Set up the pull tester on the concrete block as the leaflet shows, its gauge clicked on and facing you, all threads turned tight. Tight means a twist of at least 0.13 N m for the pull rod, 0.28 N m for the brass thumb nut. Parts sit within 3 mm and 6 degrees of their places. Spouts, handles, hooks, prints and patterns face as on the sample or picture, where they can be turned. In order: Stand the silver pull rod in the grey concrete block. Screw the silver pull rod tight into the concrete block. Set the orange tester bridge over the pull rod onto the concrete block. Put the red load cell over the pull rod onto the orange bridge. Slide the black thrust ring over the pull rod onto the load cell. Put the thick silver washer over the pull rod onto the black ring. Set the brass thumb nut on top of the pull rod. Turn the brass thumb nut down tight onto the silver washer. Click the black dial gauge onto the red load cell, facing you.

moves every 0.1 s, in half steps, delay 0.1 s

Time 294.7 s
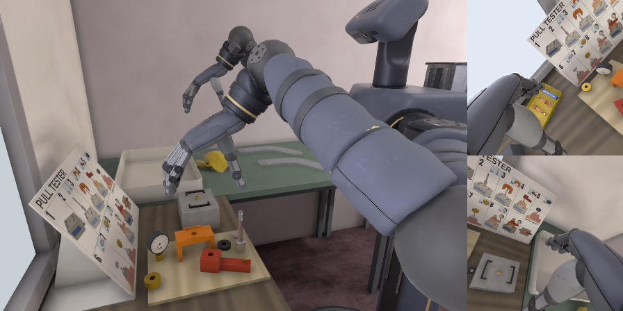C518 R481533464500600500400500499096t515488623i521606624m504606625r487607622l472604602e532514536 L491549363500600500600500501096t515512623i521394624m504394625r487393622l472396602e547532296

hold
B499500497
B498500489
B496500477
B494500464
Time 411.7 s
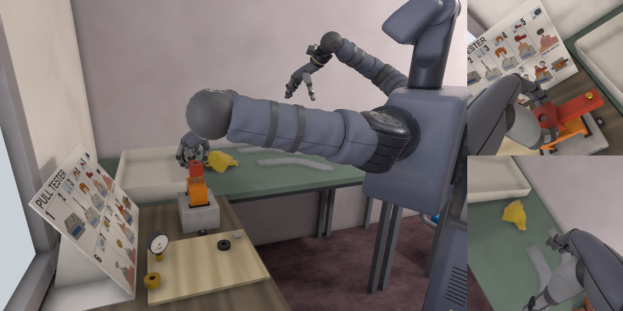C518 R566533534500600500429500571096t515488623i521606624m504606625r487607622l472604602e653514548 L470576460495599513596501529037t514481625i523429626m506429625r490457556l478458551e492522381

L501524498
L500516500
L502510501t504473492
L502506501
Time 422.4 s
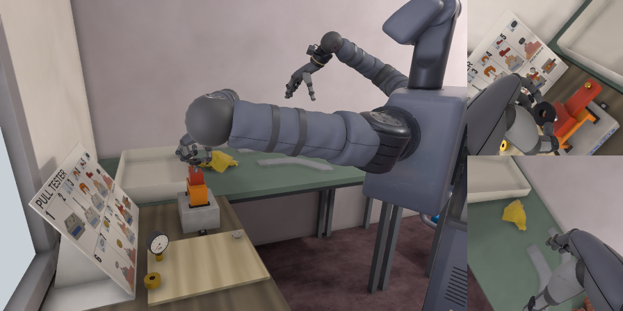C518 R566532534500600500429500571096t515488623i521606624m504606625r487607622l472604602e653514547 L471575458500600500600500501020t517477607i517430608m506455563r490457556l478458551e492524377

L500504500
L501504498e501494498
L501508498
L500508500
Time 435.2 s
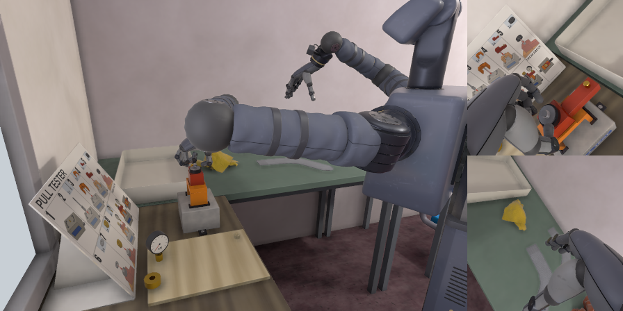C518 R566532534500600500429500571096t515488623i521606624m504606625r487607622l472604602e653514548 L471577458500600504600500501022t517479607i517428607m506456574r490460564l478460558e492525376

Ll500501501
L500494500
hold
hold
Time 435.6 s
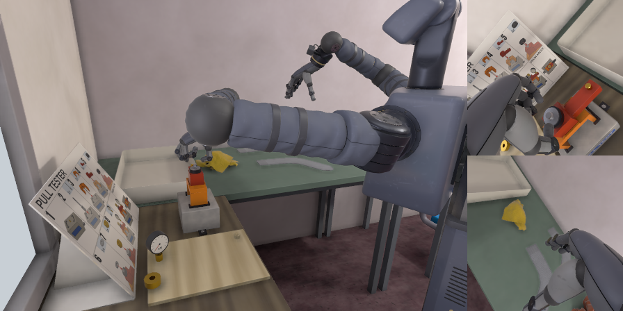C518 R566532534500600500429500571096t515488623i521606624m504606625r487607622l472604602e653514548 L471574458500600500600500501022t517479607i517428607m506456574r490460566l478461559e492523377

B500500499
B500500489
B500500472
R504500501 L501500503 B500500454
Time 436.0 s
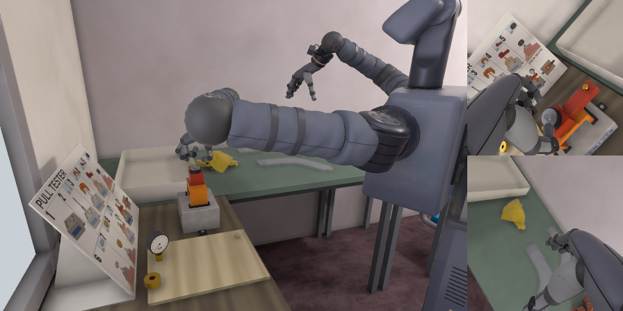C518 R570532536500600500432500573096t515488623i521606624m504606625r487607622l472604602e657514546 L472574463500600500600500498022t517479607i517428607m506456574r490460566l478461559e491523382

B500500444
R505500504 L504498506 B500500444
B500500453
L499500497 B500500470
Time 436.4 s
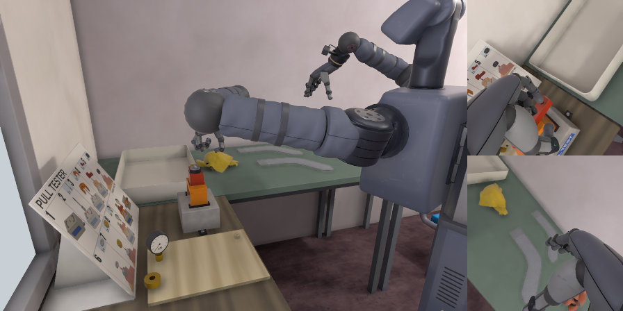C518 R591533544500600500444500583096t515488623i521606624m504606625r487607622l472604602e678514540 L482574488500600500598500482022t517479607i517428607m506456574r490460566l478461559e487523404

L496502494
R495500496 L496502494e500494494
hold
R498500499
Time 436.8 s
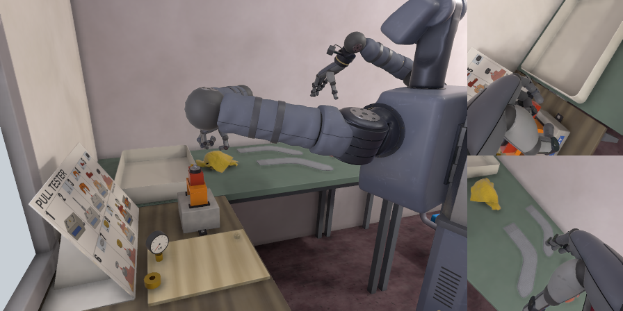C518 R592532544500600500446500584096t515488623i521606624m504606625r487607622l472604602e680514539 L483574490500600500598500480022t517479607i517428607m506456574r490460566l478461559e487523406

hold
hold
hold
hold
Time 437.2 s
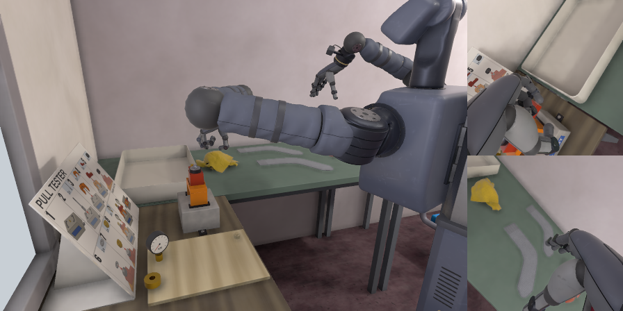C518 R592533544500600500446500584096t515488623i521606624m504606625r487607622l472604602e680514539 L483574490500600500598500480022t517479607i517428607m506456574r490460566l478461559e487523406

Lt500500502i500498504m500500502
Lt501506510i500490513m499498516
Lt501518516i501477517m498485537
Lt499529514i505471512m499453547
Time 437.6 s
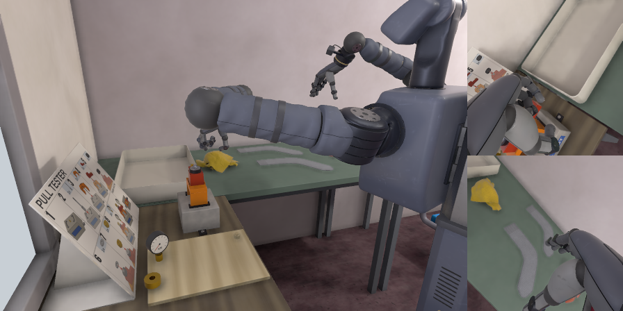C518 R592533544500600500446500584096t515488623i521606624m504606625r487607622l472604602e680514539 L483574490500600500598500480034t517485616i516417620m505455591r490460566l478461559e487523406

Lt500527507i506481505m501441535
Lt499516501i506493500m502456514
Lt499507499i503497499m502475501
Lt498502499
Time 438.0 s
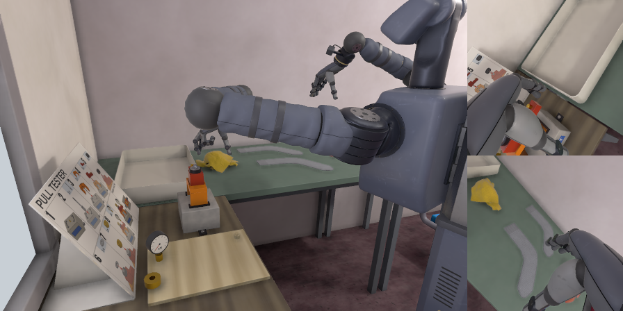C518 R592533544500600500446500584096t515488623i521606624m504606625r487607622l472604602e680514539 L483574490500600500598500480096t516511623i523398625m506399625r490460566l478461559e487523406

Lt499499500i501500500m500502500
L499482497t499491501i500513501m500512500
L499458491500502500500t500483501i500515501
L491450462500508500500i500513500m500512500
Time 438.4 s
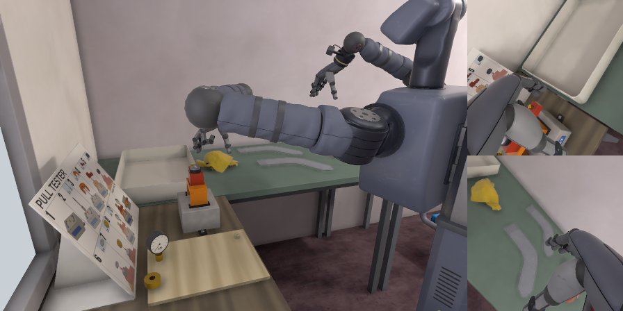C518 R592533544500600500446500584096t515488623i521606624m504606625r487607622l472604602e680514539 L483570489500600500598500480083t515504624i523407626m507405625r490460566l478461559e487522405

L481460426500516500500t500488500i500511500m500512500
L471482395500524500500t500497500i500502500m500503500
L467504378500530500500t500496500i500501500m500501500
L466518374500532500500t500497500i501500500m500501500
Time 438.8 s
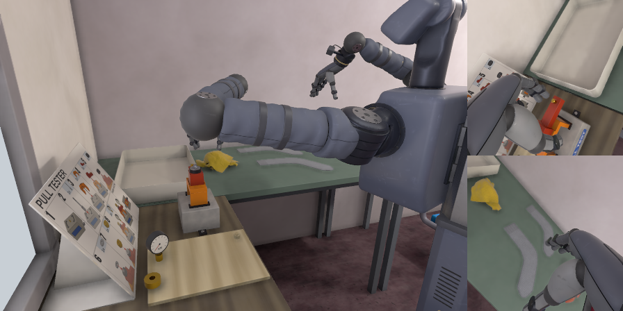C518 R592532544500600500446500584096t515488623i521606624m504606625r487607622l472604602e680514539 L477566469500600500593500464066t515493624i523413626m507412625r490460566l478461559e489527380

L466524374500534500500t500492500i500504500m500504500r500500499l501500499
L468524375500538500500t500499500i500501500m500501500l501500500
L467524372498540499500t500498500m500501500r500500501e584572374
L465524371498540499500t500501500i500501500m500502500
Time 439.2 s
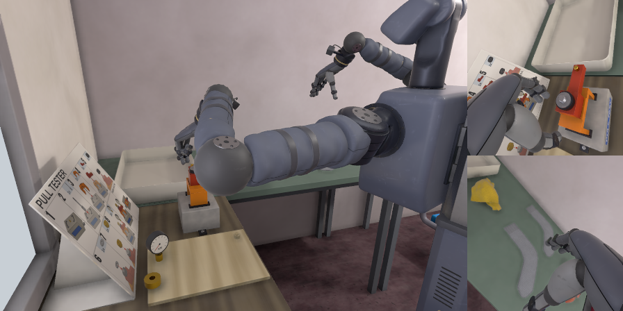C518 R592532544500600500446500584096t515488623i521606624m504606625r487607622l472604602e680514539 L470571442500600500580500440059t515489624i524415625m506414625r490460565l479461559e503542350

L466526374500540500500i500502500
L467528372500540500500
L467526372500540500500e574546451
L465526373498540499500e557542468
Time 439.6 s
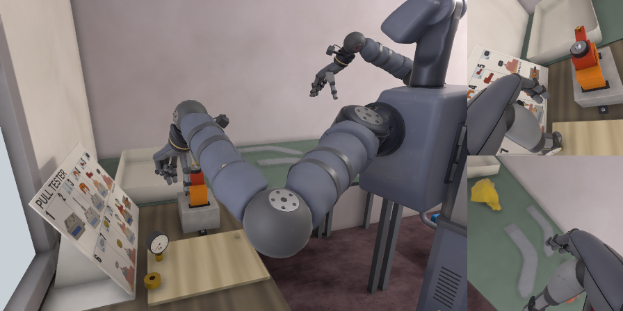C518 R593533544500600500446500584096t515488623i521606624m504606625r487607622l472604602e680514539 L463576415500600501560500420057t515489624i524417626m506417625r490460566l479461559e521554334

L466528374497538501500
L468540381499536502500
L470558392500532500500
L478576417498528499500e513520499
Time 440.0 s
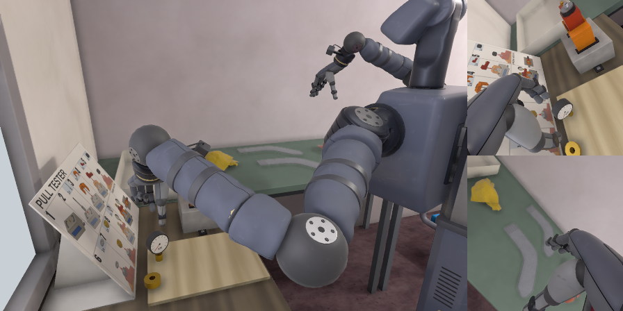C518 R593532544500600500446500584096t515488623i521606624m504606625r487607622l472604602e680514539 L457585390501600501537501407057t515489624i524417626m506417625r490460566l479461559e529559331

L484588445497522501500e510522502
L492588471497514501500e507520503
L496578488e507518503
L500562496
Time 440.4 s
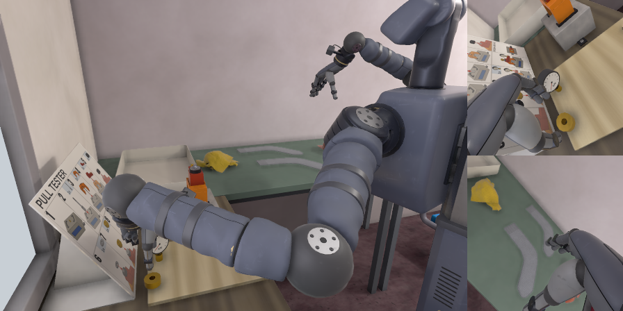C518 R592532544500600500446500584096t515488623i521606624m504606625r487607622l472604602e680514539 L454603382501600500527500404057t515489624i524417626m506417625r490460566l479461559e531564331

L501550498
L502530501
hold
L500500500
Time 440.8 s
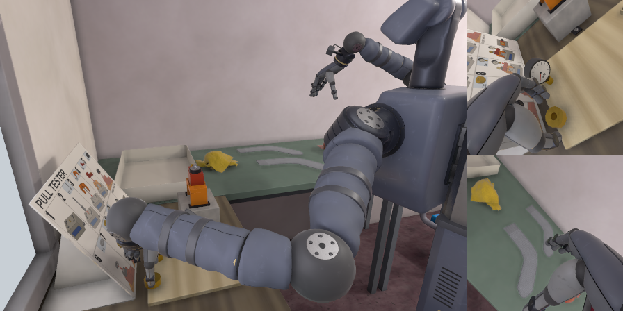C518 R592532544500600500446500584096t515488623i521606624m504606625r487607622l472604602e680514539 L455610381500600500527500404057t515489624i524417626m506417625r490460566l479461559e532565331

hold
L500500500t500499500i500501500m500502500
L499506502t500495500i500505500m500505500
L500512500
L500520500i500505500m500505500
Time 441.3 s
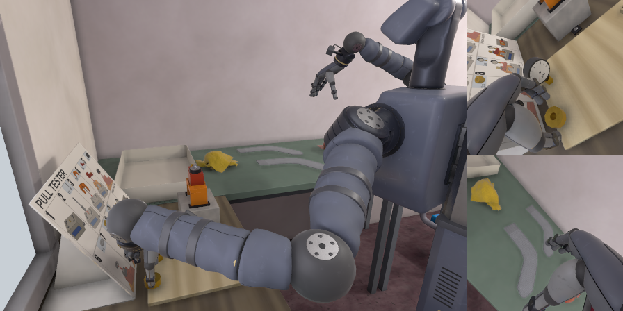C518 R592533544500600500446500584096t515488623i521606624m504606625r487607622l472604602e680514539 L454611381500600500527500404050t515486624i524421626m506421625r490460566l479461559e532565331

L500524500t500496500i500505500m500505500
L500520500t499496500i500505500m500505500
L500516500i500505500m500505500
L500510500t500496500i500505500m500505500
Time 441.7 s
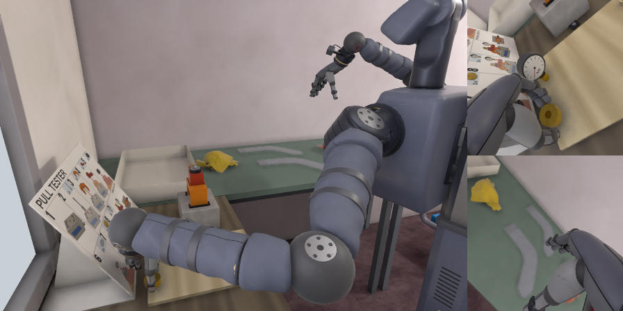C518 R592532544500600500446500584096t515488623i521606624m504606625r487607622l472604602e680514539 L454616382500600500527500404040t515482624i524426626m506426625r490460566l479461559e532566332

Lt500496500i500505500m500505500
Lt500496500i500506500m500505500
Lt500496500i500506500m500505500
Lt500498499i500502499m500501499
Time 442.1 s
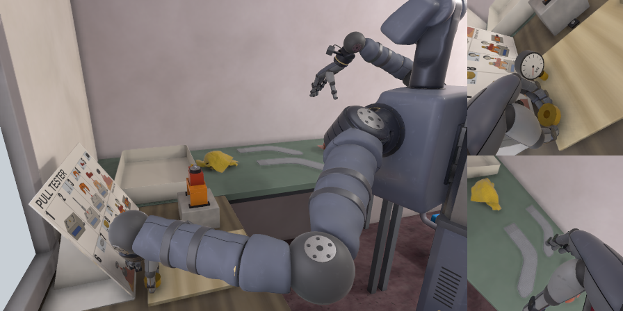C518 R592533544500600500446500584096t515488623i521606624m504606625r487607622l472604602e680514539 L454616382500600500527500404033t515479625i524431626m506431626r490460566l479461559e532566332

Lt501493499i500502499m500502499r500499498l500500499
Lt501488497i499503498m500503498r500500497l500500497
Lt501488498i499505499m500504499
Lt501488498i499506499m500506499r500500497
Lm500506498r500500497l501499497
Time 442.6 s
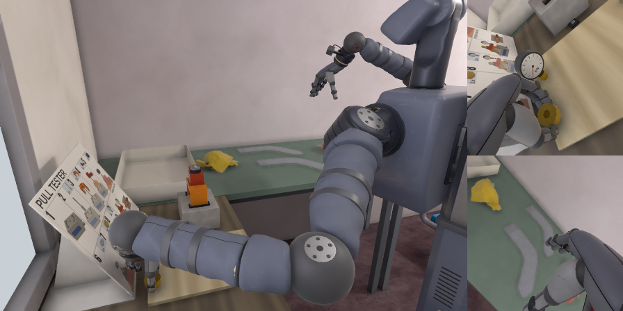C518 R592532544500600500446500584096t515488623i521606624m504606625r487607622l472604602e680514539 L454616381500600500527500404032t515477624i524431625m507431625r490460564l479461557e532566332

hold
Lr500500497
L500498500r500500497l500500498
L502482501
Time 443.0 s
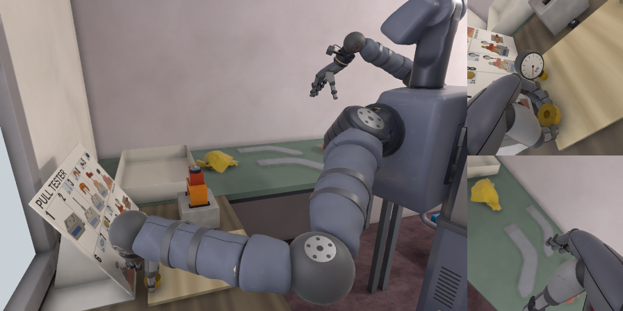C518 R592532544500600500446500584096t515488623i521606624m504606625r487607622l472604602e680514539 L454616381500600500527500404031t515478624i524431625m507431625r490460560l479460554e532566332

L502460501r500499497l500500498
L503432514500488500500e505488493
L506408530500472500500e508486490
L513406556500454500500r499499499l500499499e509480488
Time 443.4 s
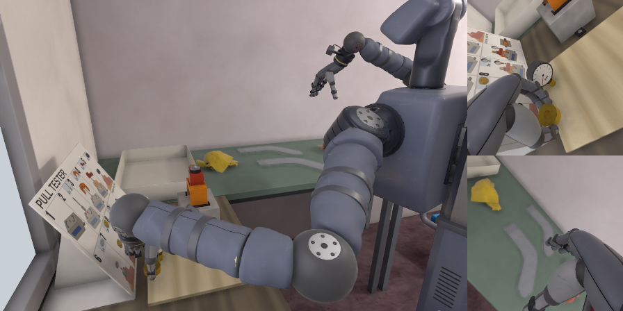C518 R592532544500600500446500584096t515488623i521606624m504606625r487607622l472604602e680514539 L455603384500600500536500407032t515478624i524431625m507431625r490459557l479460552e533564330

L518416582500442500500e502476490
L522432596500434500500e485472499
L522446600500432500500r500498499l500499499e465480513
L522456600502432501500e445480526
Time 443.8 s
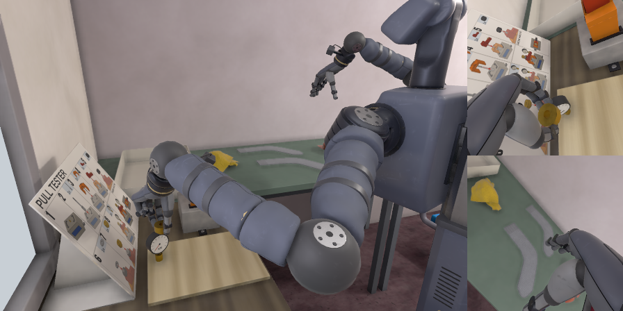C518 R593532544500600500446500584096t515488623i521606624m504606625r487607622l472604602e680514539 L459589403500600499573499432031t515478624i524431625m507431625r490458556l478459551e529559330

L522458600503432499500e423484546
L522458600503430499500e402474568
L521454604502426501500e386442587
L523452609500424500500
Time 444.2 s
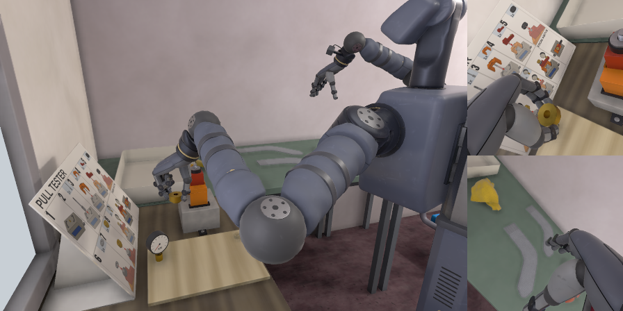C518 R592532544500600500446500584096t515488623i521606624m504606625r487607622l472604602e680514539 L464580425500600500597500477031t515478624i524431625m507431625r490457556l478458551e510552343

L523452609500428500500
L524456605500434500500
L522462596500446500500
L518468582500458500500
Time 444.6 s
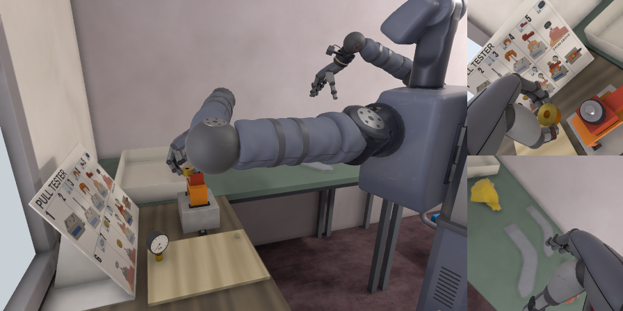C518 R592533544500600500446500584096t515488623i521606624m504606625r487607622l472604602e680514539 L469571447500600499597500524031t515478624i524431625m507431625r490457556l478458551e491527372

L515478563502472501500
L511488549502482501500
L506498528501490498500
L502504511
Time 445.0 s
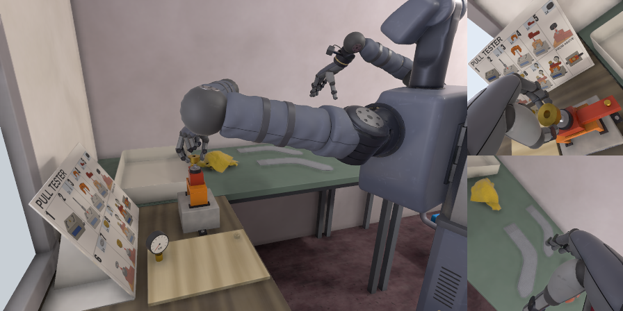C518 R592533544500600500446500584096t515488623i521606624m504606625r487607622l472604602e680514539 L471568458500600500592500539031t515478624i524431625m507431625r490457556l478458551e488520387

L500506500
hold
hold
hold
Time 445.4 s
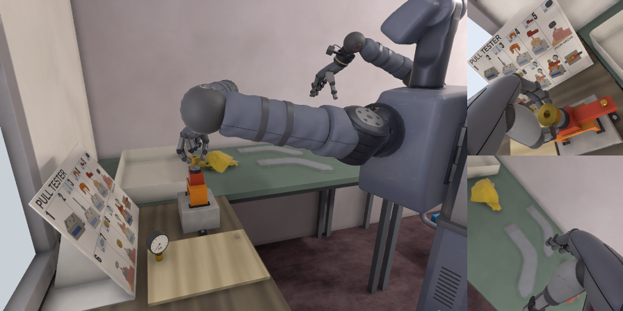C518 R592533544500600500446500584096t515488623i521606624m504606625r487607622l472604602e680514539 L471569458500600500592500539031t515478624i524431625m507431625r490457556l478458551e488520387

L502500501502500501500
L500502500504500501500
L500502500
L500502500503500499500
L500502500
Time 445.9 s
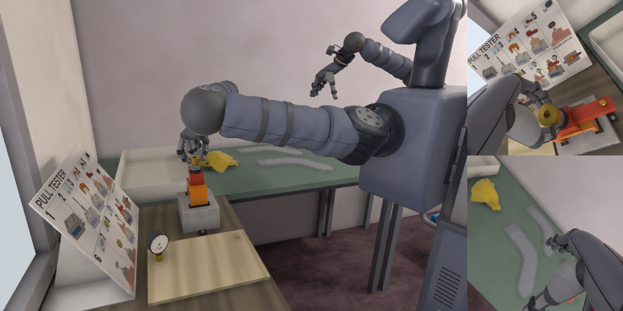C518 R592532544500600500446500584096t515488623i521606624m504606625r487607622l472604602e680514539 L471570458500600502592499539031t515478624i524431625m507431625r490457556l478458551e488521386

L500502500502500501500
L500504500e502494501
L501504498
hold
